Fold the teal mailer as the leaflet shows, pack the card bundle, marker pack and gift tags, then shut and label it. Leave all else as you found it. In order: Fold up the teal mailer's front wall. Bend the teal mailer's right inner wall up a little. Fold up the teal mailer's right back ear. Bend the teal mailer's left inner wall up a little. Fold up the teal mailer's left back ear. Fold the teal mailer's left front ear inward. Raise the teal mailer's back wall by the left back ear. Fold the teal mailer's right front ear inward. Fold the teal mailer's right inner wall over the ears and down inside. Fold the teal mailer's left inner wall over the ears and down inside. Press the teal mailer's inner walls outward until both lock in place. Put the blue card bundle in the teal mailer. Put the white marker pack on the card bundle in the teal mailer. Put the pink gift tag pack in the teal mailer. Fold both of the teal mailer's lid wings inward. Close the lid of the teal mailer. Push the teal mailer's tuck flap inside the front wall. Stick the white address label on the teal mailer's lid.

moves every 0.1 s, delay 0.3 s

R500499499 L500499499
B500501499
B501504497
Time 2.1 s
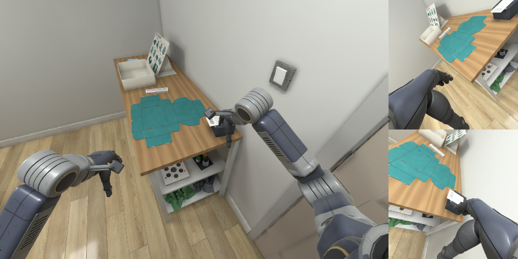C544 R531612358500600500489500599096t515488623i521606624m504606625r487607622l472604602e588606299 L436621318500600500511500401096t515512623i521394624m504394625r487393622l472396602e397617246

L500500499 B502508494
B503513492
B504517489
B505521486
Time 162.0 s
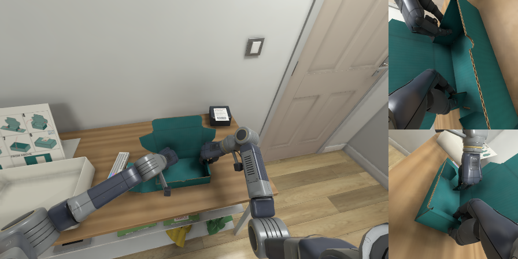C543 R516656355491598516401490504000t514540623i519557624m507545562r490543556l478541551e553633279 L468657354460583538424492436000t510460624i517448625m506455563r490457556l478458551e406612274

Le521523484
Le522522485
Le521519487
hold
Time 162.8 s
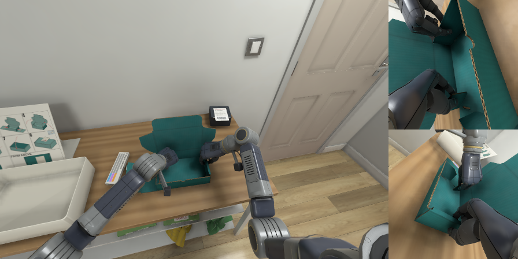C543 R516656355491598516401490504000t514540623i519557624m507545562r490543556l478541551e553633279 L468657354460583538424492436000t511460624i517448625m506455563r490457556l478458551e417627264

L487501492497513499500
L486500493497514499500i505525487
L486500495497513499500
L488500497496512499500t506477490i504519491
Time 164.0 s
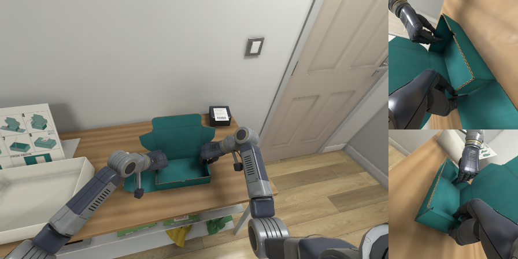C544 R515656355491598516401490504000t514540623i519557624m507545562r490543556l478541551e553633278 L460657350475587542408491463000t510464624i516445625m506455563r490457556l478458551e406621259

Li499487500l500501503
Lm500500506r500500504l500500502
Li500498500r500500502
Lr500500502l501500502
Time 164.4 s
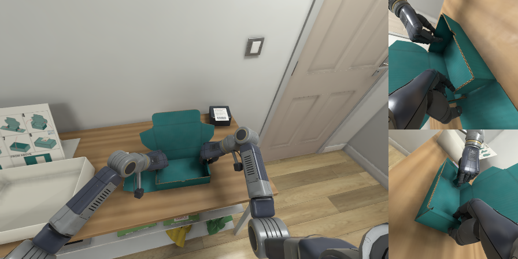C544 R515656355491598516401490504000t514540623i519557624m507545562r490543556l478541551e553633278 L460657350475587542408491462027t514483624i515424625m506457571r490460562l478460555e406621259

Lm500500501r500500502
Lr500500502l500500502
hold
L499497499l500500501
L498480496499499500500
L497464494499498499500l501501501
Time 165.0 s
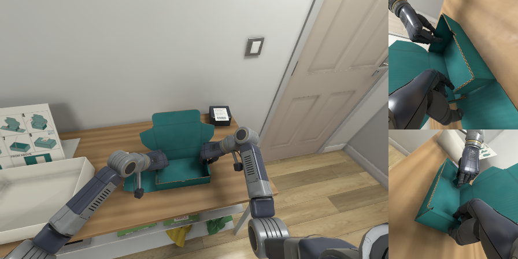C544 R515656355491598516401490504000t514540623i519557624m507545562r490543556l478541551e553633278 L460657350475587542408491462030t514485624i515422625m506457574r490459566l478460559e406621259

L496467494497493496500
L494478495494489492500
L490485495493487491500
L486489494493486491500
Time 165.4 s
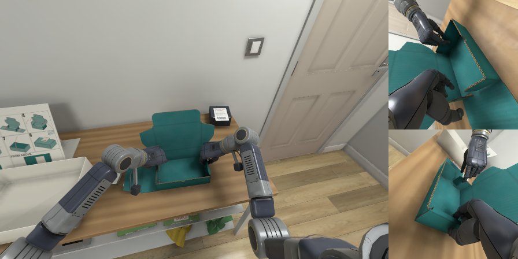C543 R515656355491598516401490504000t514540623i519557624m507545562r490543556l478541551e553633278 L459646348475589539410493458030t514485624i515422625m506457574r490460566l479461560e404619261

L484494493494487491500
L482497493494487491500
L481499494493486491500
L481501494493487491500
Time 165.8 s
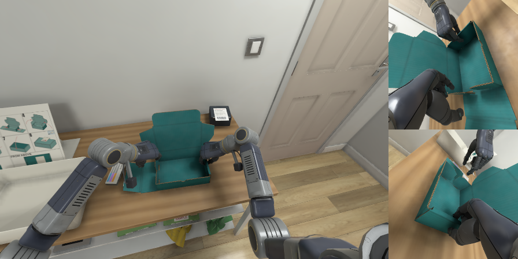C544 R515656355491598516401490504000t514540623i519557624m507545562r490543556l478541551e553633278 L453641345483596524421501439030t514485624i515422625m506457574r490460566l479461560e404620258

L481501493493487491500
L481501493494487491500
L481501494494487491500
L482501494493487491500
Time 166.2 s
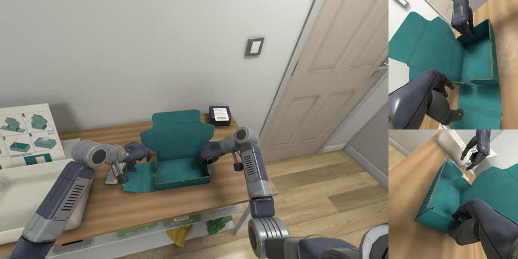C544 R515656355491598516401490504000t514540623i519557624m507545562r490543556l478541551e553633278 L446641342492599512434504425030t514485624i515422625m506457574r490460566l479461560e405623253

L481501493493487491500
L481503493493487491500e500502490
L482505493493487491500
L482506494494486491500
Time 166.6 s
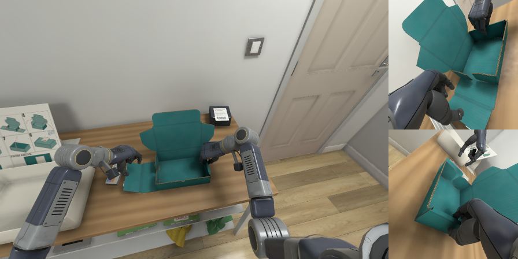C544 R515656355491598516401490504000t514540623i519557624m507545562r490543556l478541551e553633279 L437641338507600501453504412030t514485624i515422625m506457574r490460566l479461560e406625248

L483508494494486491500
L483510494493487491500
L484511495493487492500
L485512495493487492500
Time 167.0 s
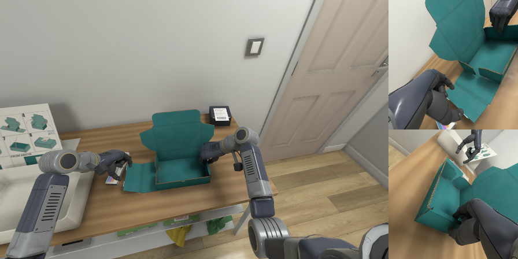C543 R515656355491598516401490504000t514540623i519557624m507545562r490543556l478541551e553633279 L430645335522597494473500404030t514485624i515422625m506457574r490460566l479461560e408627243

L486514495494487491500
L488517496494488491500
L495525498495490494500
L503530499497493496500e512507494
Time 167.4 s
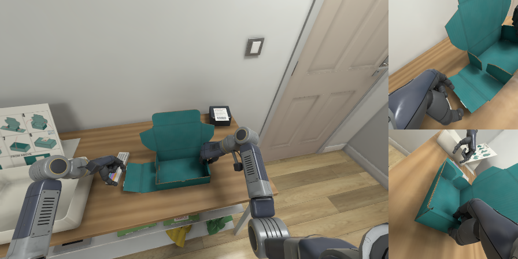C543 R515656355491598516401490504000t514540623i519557624m507545562r490543556l478541551e553633279 L424649333535593491490494401030t514485624i515422625m506457574r490460566l479461560e411629240

L509520500498496494500e509505496
L511507501500498492500
L513501502501500492500
L514500502501500493500
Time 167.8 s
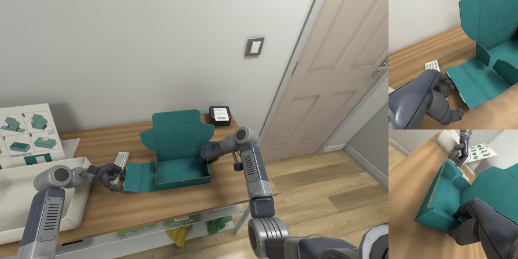C543 R515656355491598516401490504000t513540623i519557624m507545562r490543556l478541551e553633279 L425660332545589490501488401030t514485624i515422625m506457574r490460566l479461560e416632238

L514500502501500494500
L514501502501500495500
L514504502500500497500
L513506501500500499500
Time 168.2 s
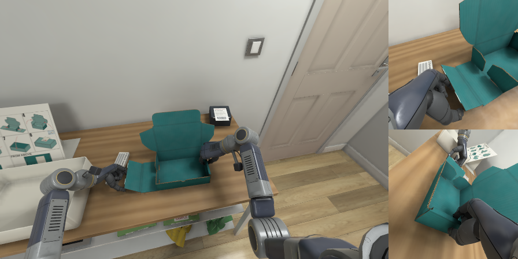C543 R515656355491598516401490504000t513540623i519557624m507545562r490543556l478541551e553633279 L431660333554583492500490400030t514485624i515422625m506457574r490460566l479461560e419633238

L512507501
L511507502
L506505501500500500500
L502502500
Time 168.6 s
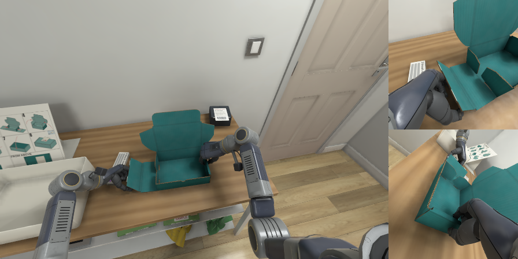C543 R515656355491598516401490504000t513540623i519557624m507545562r490543556l478541551e553633279 L437662334557582492500491400030t514485624i515422625m506457574r490460566l479461560e422634238

Li500499500
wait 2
L502498498506500504500
L504494497513500507500
L505491497515499508500
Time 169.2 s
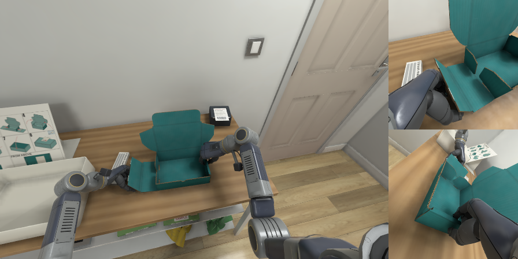C543 R515656355491598516401490504000t513540623i519557624m507545562r490543556l478541551e553633279 L438663334557582493501491400030t514485624i515422625m506457574r490460566l479461560e423635238

L505491498515498509500
L506492498516498509500
L507493499516498508500i501499501
L507493500515497508500e566495503
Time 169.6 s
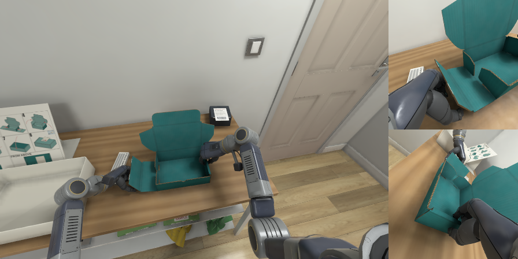C543 R515656355491598516401490504000t513540623i519557624m507545562r490543556l478541551e553633279 L439660334547587512502512401031t514485624i515421625m506457574r490460566l479461560e440639232

L507495499514496508500e563490505
Ri501480491 L505497499509498505500i501501500e537492503
hold
L500501499500500500500
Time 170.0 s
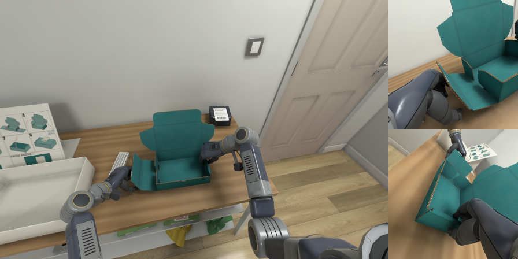C543 R515656355491598516401490504000t513540623i519557624m507545562r490543556l478541551e553633279 L441657335536587532504533406031t514485624i515420626m506457574r490460566l479461560e468637233

Li501502499
hold
Rt507529486i504478489 L501499500500499500500
Rt507531484i504475487 L503499500502494500500i500501500
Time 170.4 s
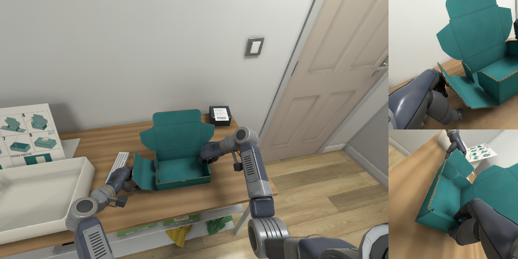C543 R515656355491598516401490504000t512540623i516557623m507545562r490543556l478541551e553633279 L442657335533587537505538407031t514485624i515421626m506457574r490460566l479461560e471636233

L505499499504489499500
Ri504475487 L507498498505486499500
L507498498505487500500i500500501
Rt507531484 L508496499505494505500
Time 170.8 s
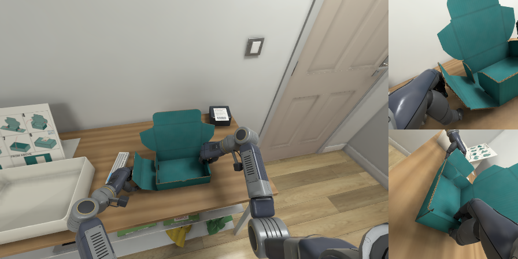C543 R515656355491598516401490504000t512540623i518557623m507545562r490543556l478541551e553633279 L443657335531585542513540409030t514485624i515422625m506457574r490460566l479461560e479633233

L508494501505502510500
L508493502506506512500i501501500e502498491
L509492502507506513500
L509493501507505513500
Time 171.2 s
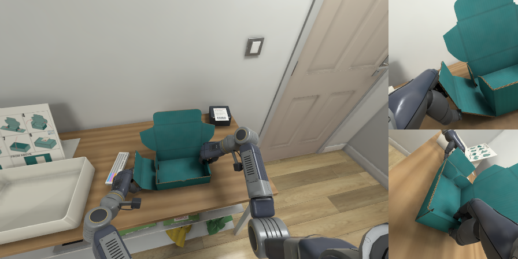C543 R515656355491598516401490504000t512540623i517557623m507545562r490543556l478541551e553633279 L445655335522583551521547414031t514485624i514421626m506457574r490460566l479461560e490627230

L508494501508505513500i501501500
L507494502508505513500
L506494502508505512500
L507495503504509507500
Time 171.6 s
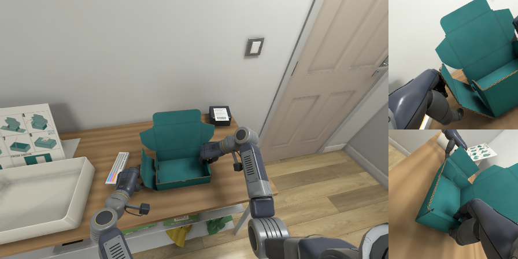C543 R515656355491598516401490504000t512540623i517557623m507545562r490543556l478541551e553633279 L448652336510581558504558419031t514485624i515422626m506457574r490460566l479461560e490626225

L507497503499514503500
L506498504496517501500
L506499504495517500500i501499499e466517512
L506499504495516500500
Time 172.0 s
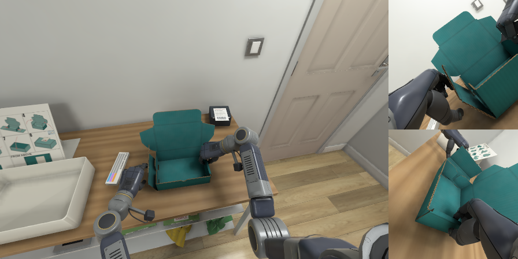C543 R515656355491598516401490504000t512540623i517557623m507545562r490543556l478541551e553633279 L451650337506577564486564424030t514485624i515423626m506457574r490460566l479461560e483630223

L507498504496516501500i501498500
L507498504496517501500
L507498504496517501500
L510499504496517500500i501496500
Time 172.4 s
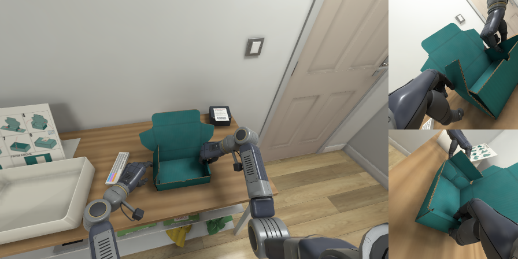C543 R515656355491598516401490504000t512540623i517557623m507545562r490543556l478541551e553633279 L455649339520581555466558426030t514485624i516423625m506457574r490460566l479461560e467637228

L513499504496517500500i501494501
L514499504495518501500i501490501
L515500504495518501500i501487502
L516501505496517502500i501483502
